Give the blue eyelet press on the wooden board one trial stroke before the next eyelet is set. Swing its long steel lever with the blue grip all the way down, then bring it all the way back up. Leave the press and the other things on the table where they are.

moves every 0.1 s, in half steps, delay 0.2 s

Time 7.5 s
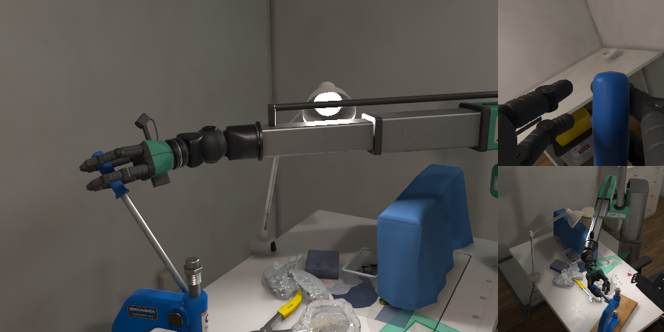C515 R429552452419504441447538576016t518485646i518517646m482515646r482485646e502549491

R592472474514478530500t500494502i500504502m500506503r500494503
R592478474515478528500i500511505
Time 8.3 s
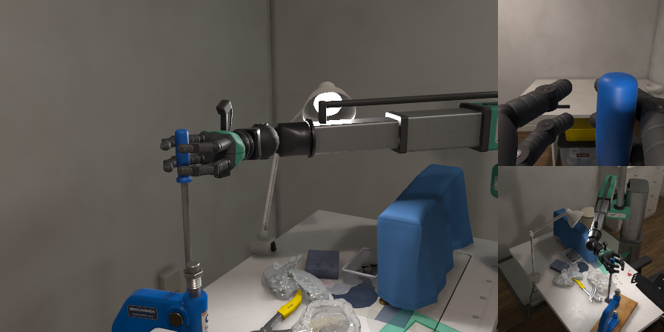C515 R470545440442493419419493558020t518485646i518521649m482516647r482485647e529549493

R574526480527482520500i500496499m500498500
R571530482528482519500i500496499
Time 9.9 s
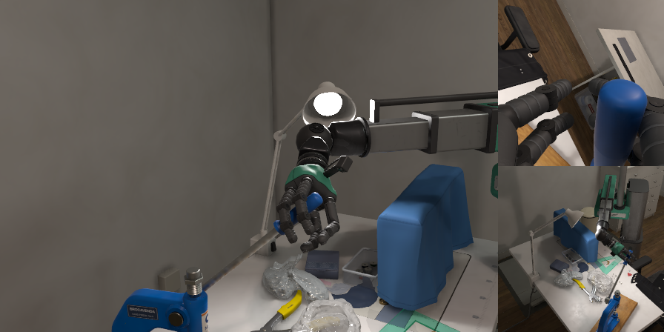C515 R522580430485550415435430470014t518485647i518515647m482515646r482485647e555549487

R526548502531482512500
R524548503531482510500
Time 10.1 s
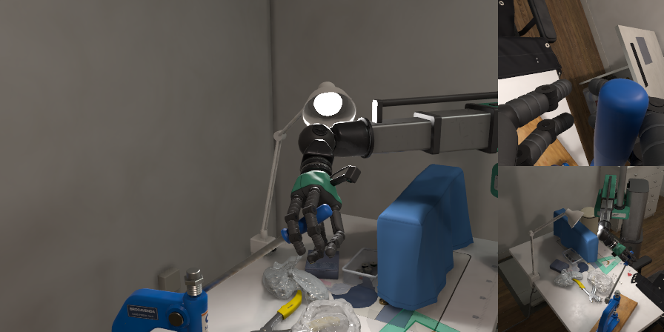C515 R524584430487557419439431461014t518485647i518515647m482515646r482485647e556549486

R521548505533484509500
R518546505533484509500m500501500
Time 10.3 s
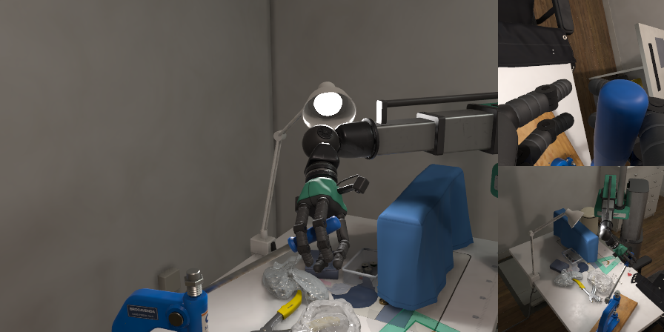C515 R527589430490566426445434449014t518485647i518515647m482514646r482485647e557549483

R516542506532484507500
R515538507531484505500
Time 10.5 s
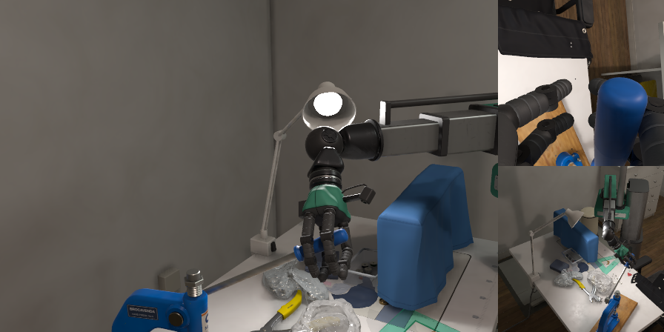C515 R530596431492577436452441435014t518485647i518515647m482515646r482485647e558549477

R511532505530488504500
R506524505524492503500
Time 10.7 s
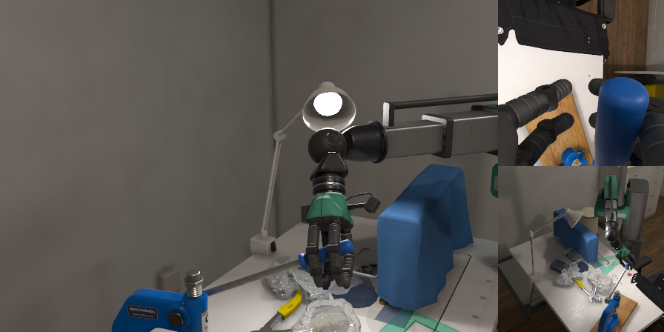C515 R531600432494583445458448426014t518485647i518515647m482516647r482485647e559549473

R505516504516494501500
R504510502510496500500
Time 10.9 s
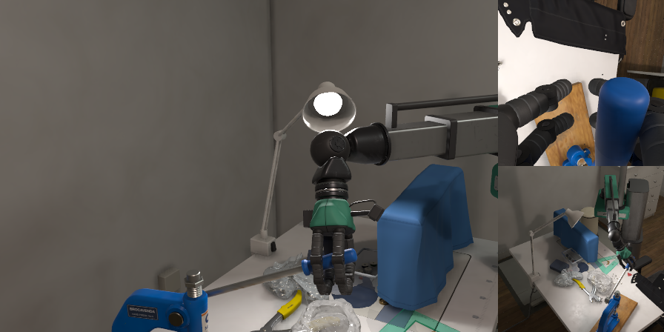C515 R532603433495588453461455420014t518485647i518515647m482515646r482485647e559549470

R501506502506498501500
hold
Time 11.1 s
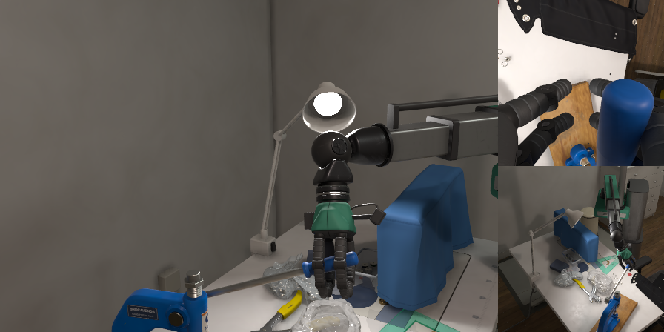C515 R533604433496590456462458417016t518485647i518517647m482515646r482485647e559549468

hold
R499492498490504500500i500496499
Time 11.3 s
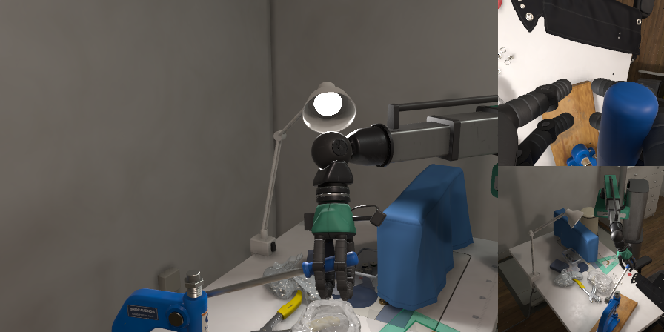C515 R532604434496590457463459417017t518485647i518518647m482515646r482485647e559549467

R495482496480506499500i500495499
R492472496472510498500
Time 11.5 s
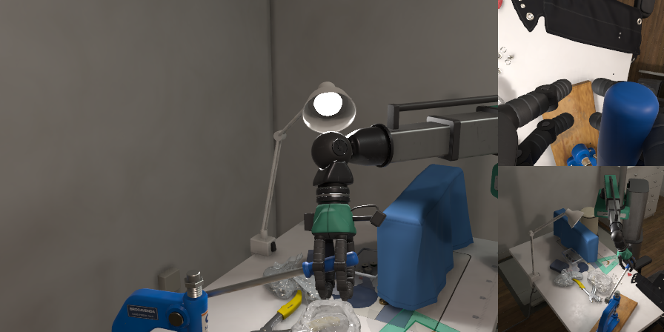C515 R532604433496590457462459417017t518485647i518518647m482515646r482485647e558549467

R488464494468514496500i500497499
R485458493467516494500
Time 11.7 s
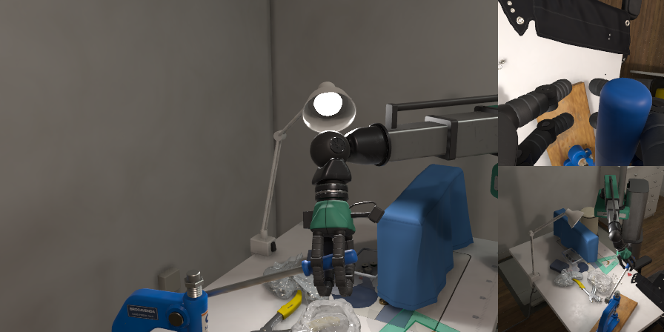C515 R532602433495586449460452422014t518485647i518515647m482515646r482485647e559549470

R482456495465516493500
R482454495465516493500
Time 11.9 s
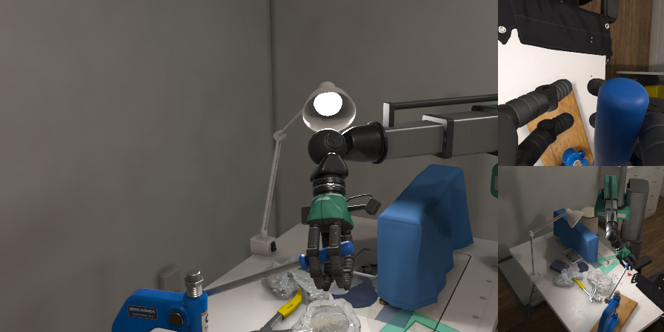C515 R530596431493578437453442434012t518485647i518513646m482515646r482485647e558549476

R479454498467518491500i500500501
R476452497468518489500
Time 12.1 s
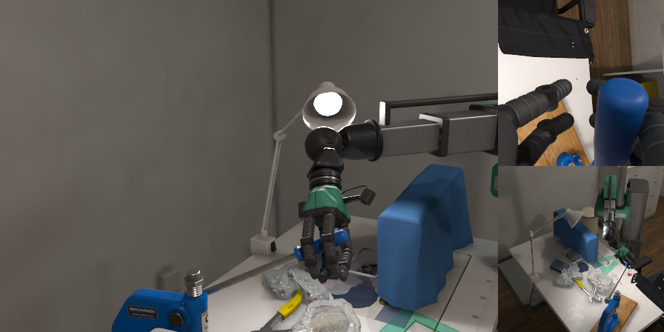C515 R528591431491569428447436445012t518485647i518513646m482515646r482485647e557549481

R474450498469518488500i500501501
R471450501469520488500i500501500
